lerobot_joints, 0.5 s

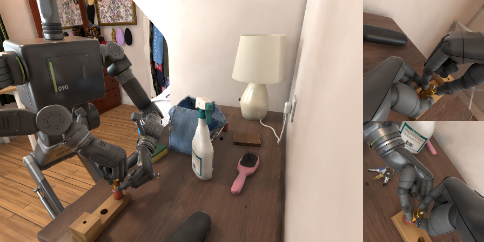R joints 88 52 -94 114 -115 47 -152, 477 -129 85, 0 2 -100, 74 67 1, 5, tips 12 33 125, 18 60 126, 7 45 69, -10 42 62, -21 40 56. L joints 34 14 -45 93 56 -38 50, 479 -124 62, -20 -89 -41, -98 20 4, 6, tips 16 -31 124, 16 -58 125, 7 -45 63, -10 -43 56, -22 -42 51. Torso joints 237. Base. Camera 925 -401 472, -56 72 -40, 79 61 -2
{"right_j1.pos": 87.6, "right_j2.pos": 51.9, "right_j3.pos": -94.3, "right_j4.pos": 113.7, "right_j5.pos": -114.7, "right_j6.pos": 47.4, "right_j7.pos": -152.4, "right_grip.pos": 5, "right_thumb_x.pos": 11.7, "right_thumb_y.pos": 33.1, "right_thumb_z.pos": 125.0, "right_index_x.pos": 18.1, "right_index_y.pos": 60.2, "right_index_z.pos": 125.9, "right_middle_x.pos": 6.8, "right_middle_y.pos": 45.1, "right_middle_z.pos": 69.5, "right_ring_x.pos": -10.2, "right_ring_y.pos": 42.2, "right_ring_z.pos": 62.0, "right_little_x.pos": -21.3, "right_little_y.pos": 40.5, "right_little_z.pos": 56.2, "left_j1.pos": 34.0, "left_j2.pos": 13.6, "left_j3.pos": -45.4, "left_j4.pos": 93.2, "left_j5.pos": 55.6, "left_j6.pos": -37.7, "left_j7.pos": 50.4, "left_grip.pos": 6, "left_thumb_x.pos": 16.1, "left_thumb_y.pos": -30.8, "left_thumb_z.pos": 124.2, "left_index_x.pos": 15.9, "left_index_y.pos": -58.1, "left_index_z.pos": 124.8, "left_middle_x.pos": 6.8, "left_middle_y.pos": -44.8, "left_middle_z.pos": 62.7, "left_ring_x.pos": -10.0, "left_ring_y.pos": -42.9, "left_ring_z.pos": 56.0, "left_little_x.pos": -22.0, "left_little_y.pos": -41.7, "left_little_z.pos": 50.8, "t1.pos": 236.9, "forward.pos": 0.0, "left.pos": 0.0, "turn_left.pos": 0.0}

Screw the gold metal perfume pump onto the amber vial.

{"right_j1.pos": 87.6, "right_j2.pos": 51.9, "right_j3.pos": -94.4, "right_j4.pos": 113.7, "right_j5.pos": -114.8, "right_j6.pos": 47.4, "right_j7.pos": -152.3, "right_grip.pos": 12, "right_thumb_x.pos": 16.4, "right_thumb_y.pos": 28.7, "right_thumb_z.pos": 124.6, "right_index_x.pos": 15.4, "right_index_y.pos": 65.5, "right_index_z.pos": 126.0, "right_middle_x.pos": 6.7, "right_middle_y.pos": 45.1, "right_middle_z.pos": 69.5, "right_ring_x.pos": -10.2, "right_ring_y.pos": 42.1, "right_ring_z.pos": 61.6, "right_little_x.pos": -21.3, "right_little_y.pos": 40.5, "right_little_z.pos": 55.8, "left_j1.pos": 34.0, "left_j2.pos": 13.6, "left_j3.pos": -45.4, "left_j4.pos": 93.2, "left_j5.pos": 55.5, "left_j6.pos": -37.8, "left_j7.pos": 50.5, "left_grip.pos": 0, "left_thumb_x.pos": 17.1, "left_thumb_y.pos": -44.8, "left_thumb_z.pos": 120.3, "left_index_x.pos": 17.7, "left_index_y.pos": -46.5, "left_index_z.pos": 121.1, "left_middle_x.pos": 6.7, "left_middle_y.pos": -44.8, "left_middle_z.pos": 62.6, "left_ring_x.pos": -10.1, "left_ring_y.pos": -42.7, "left_ring_z.pos": 55.9, "left_little_x.pos": -21.6, "left_little_y.pos": -41.7, "left_little_z.pos": 50.7, "t1.pos": 236.9, "forward.pos": 0.1, "left.pos": -0.1, "turn_left.pos": 0.0}
